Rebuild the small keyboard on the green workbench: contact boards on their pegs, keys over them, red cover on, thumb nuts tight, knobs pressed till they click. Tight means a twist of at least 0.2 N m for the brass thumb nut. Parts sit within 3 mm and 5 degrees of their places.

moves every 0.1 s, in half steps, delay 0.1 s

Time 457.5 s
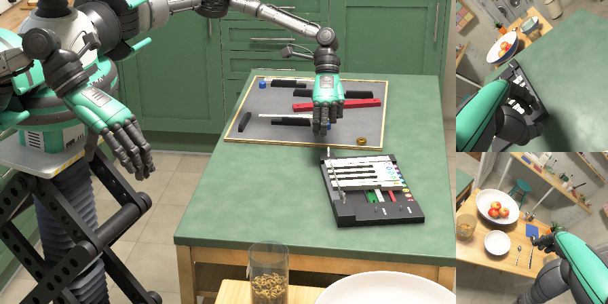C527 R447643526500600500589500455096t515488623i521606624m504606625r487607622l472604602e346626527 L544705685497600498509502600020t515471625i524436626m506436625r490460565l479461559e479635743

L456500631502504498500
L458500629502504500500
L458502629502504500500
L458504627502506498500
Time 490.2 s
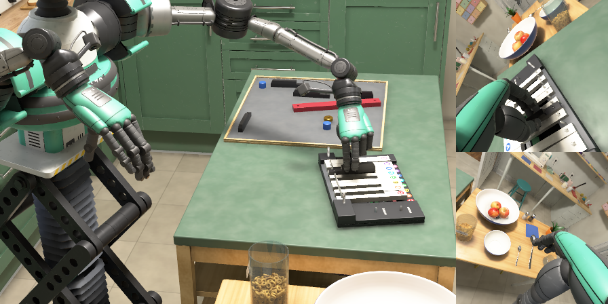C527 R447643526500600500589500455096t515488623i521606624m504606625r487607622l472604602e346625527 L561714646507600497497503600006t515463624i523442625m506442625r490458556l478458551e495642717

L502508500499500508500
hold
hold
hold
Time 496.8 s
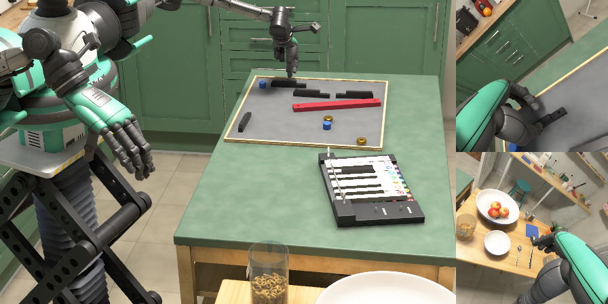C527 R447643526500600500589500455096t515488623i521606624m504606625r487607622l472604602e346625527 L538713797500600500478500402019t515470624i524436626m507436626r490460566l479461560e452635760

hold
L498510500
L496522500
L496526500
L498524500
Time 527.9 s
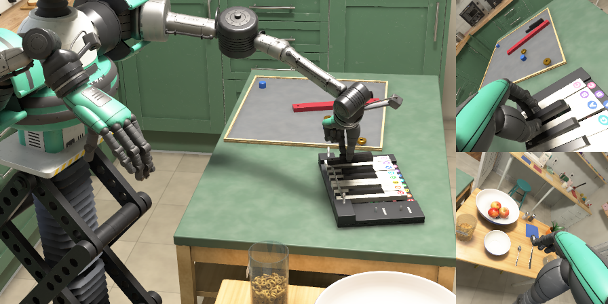C527 R447643526500600500589500455096t515488623i521606624m504606625r487607622l472604602e346625527 L561711652504600505510504401006t515464624i525443626m507442625r490457556l478459551e499640676

L498512500
L500514500
L500516500
L500514500500500504500
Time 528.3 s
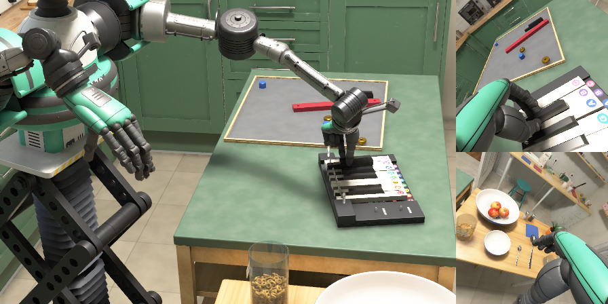C527 R447643526500600500589500455096t515488623i521606624m504606625r487607622l472604602e346625527 L561714652506600505510504401006t515464624i525443626m507442625r490457556l478459551e498641676

L502510500499500508500
L502506500499500508500
hold
hold
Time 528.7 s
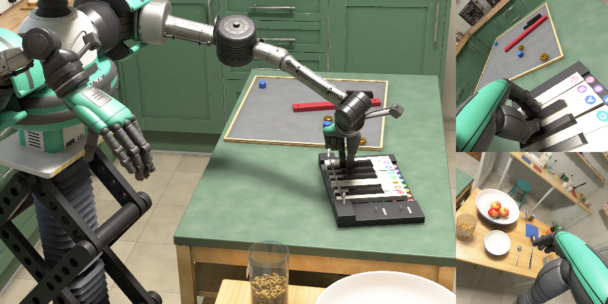C527 R447643526500600500589500455096t515488623i521606624m504606625r487607622l472604602e346625527 L561716652502600505510504401006t515464624i525443626m507442625r490457556l478459551e497643673

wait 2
Lt503488496i498508497m499506497
Lt501496499i499503499m500502499
Lt500501500i500499500m500499500
Lt500501500i500498500m500498500
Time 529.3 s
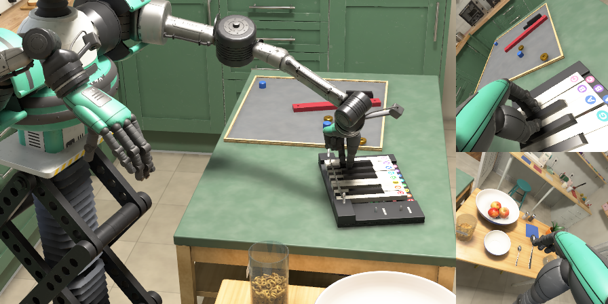C527 R447643526500600500589500455096t515488623i521606624m504606625r487607622l472604602e346625527 L561716652502600505510504401007t516465624i524443626m506442625r490457556l478459551e497644672

Lt500501500i500498500m500498500
Lt500502500i500498500m500498500
hold
hold
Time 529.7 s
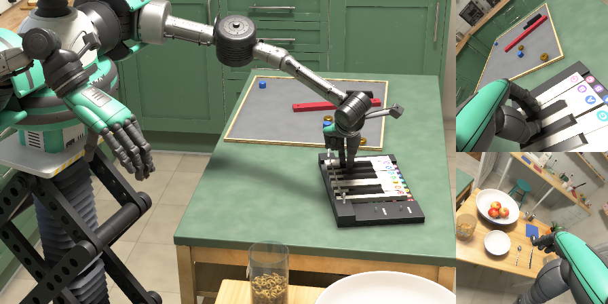C527 R447643526500600500589500455096t515488623i521606624m504606625r487607622l472604602e346625527 L561716652502600505510504401011t515466624i524441626m506440625r490457556l478459551e497644672

Li500498500m500501500r500501501l500501501
Lm500501500
L500498500
hold
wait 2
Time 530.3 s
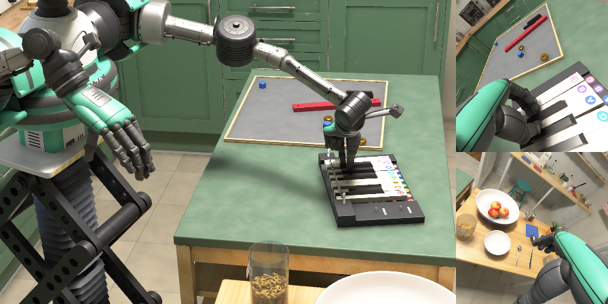C527 R447643526500600500589500455096t515488623i521606624m504606625r487607622l472604602e346625527 L561715652502600505510504401013t515468624i525438626m506440625r490458557l478459552e497644673

L500492500
L500482500
L500468500m500499500r500500502l501500502
L498460502r501503503l501502503
L498462500i499500499r500501506l501501505
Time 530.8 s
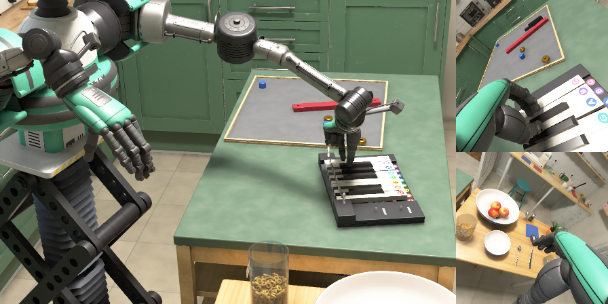C527 R447643526500600500589500455096t515488623i521606624m504606625r487607622l472604602e346625527 L561712652502600505510504401014t515468624i525438626m506440625r490458557l478460552e498641674

L500470502r500500504
L500482500r500500503
Lr500501503l500500502
Lr500501503
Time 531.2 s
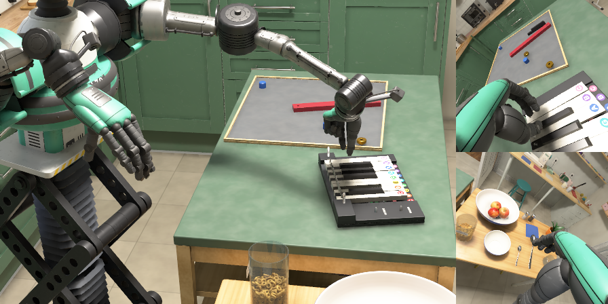C527 R447643526500600500589500455096t515488623i521606624m504606625r487607622l472604602e346625527 L561706653502600505510504401014t515468624i524438625m506439625r490459563l478461557e499638677

Ll500500502
L500498500
R500502500 Ll501500501
R500510500e498504502 Le504496500
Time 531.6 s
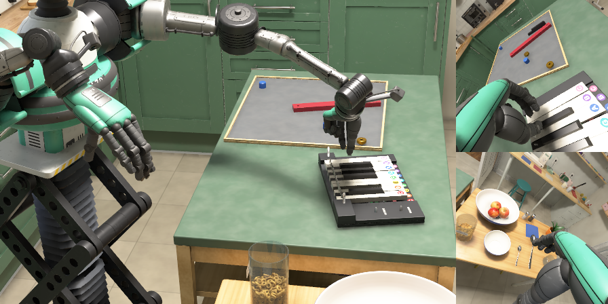C527 R447643526500600500589500455096t515488623i521606624m504606625r487607622l472604602e346625527 L561705653502600505510504401014t515468624i524438625m506439625r490460565l478461559e499638677

R500516500e496508502 L500498500e507498507
R500522500e498514504 L500498500e509506513
R500526500e496516504 Le511510515
R500532500e495518506 Le512512517
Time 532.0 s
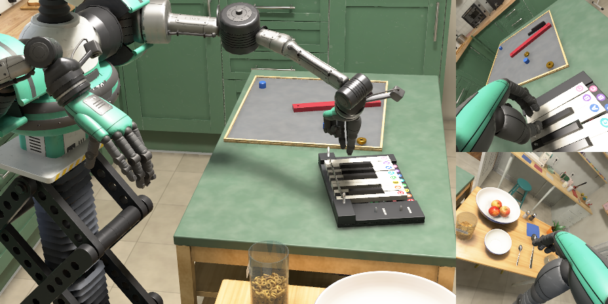C527 R447647526500600500589500455096t515488623i521606624m504606625r487607622l472604602e345627527 L561705652502600505510505401014t515468624i524438625m506439625r490460566l479461559e500638678

R500536500e495518506 L500496500e512514519
R500538500502500500500e495520508 Le512516517
R500538500e493518509 Le512518517
R500544500e493520509 Le512522517
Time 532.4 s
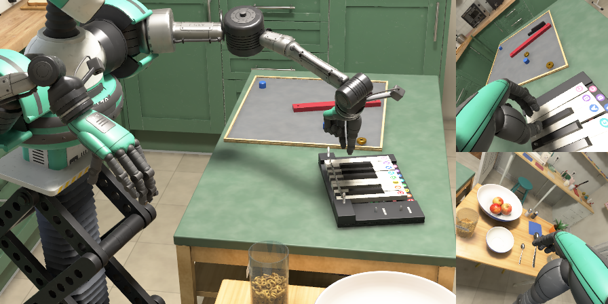C527 R447655526500600500589500455096t515488623i521606624m504606625r487607622l472604602e344631529 L561705652502600505510504401014t515468624i524438625m506439625r490460566l479461559e503641682

R500542500e493520511 Le512520517
R500540500e495524510 Le513522515
R500538500e497528510 Le511520513
R498536502e497530510 L500498500e509512511
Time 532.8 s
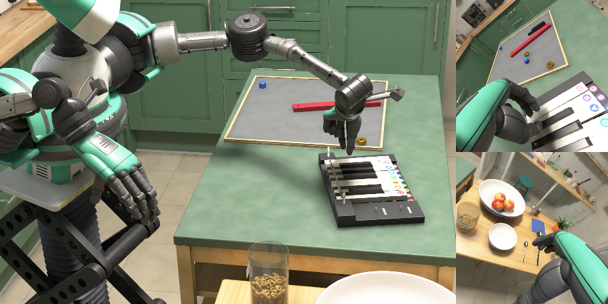C527 R447664526500600500589500455096t515488623i521606624m504606625r487607622l472604602e343635531 L561705652502600505510504401014t515468624i524438625m506439625r490460566l479461559e505646685

R498532502e497528508 Le507506507
R498526500e499524508 L500500500e506502503
R498522500e499518508 Le504502500
R498518502e499516506 Le504504500
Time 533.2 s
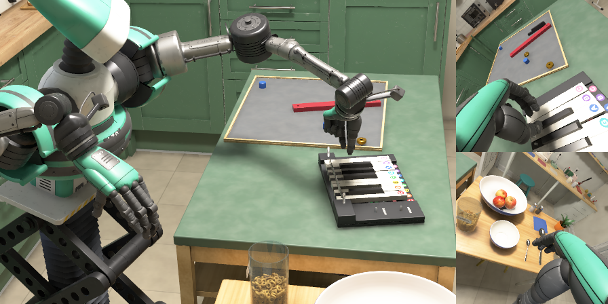C527 R447671526500600500589500455096t515488623i521606624m504606625r487607622l472604602e342641533 L561705652502600505510504401014t515468624i524438625m506439625r490460566l479461559e507647687

R500510500e498508504 L500500500
Re500502502
R498500502
R498500502498500500500
